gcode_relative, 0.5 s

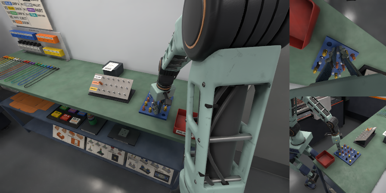R 470 -15 41, 14 5 -99, -28 96 1, 12. Base. Camera 3 123 561, 74 -11 -66, -15 -99 0

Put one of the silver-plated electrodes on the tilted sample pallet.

G91 G1 X0.7 Y1.2 Z44.1 A0.0 B0.0 C0.0 S0.5
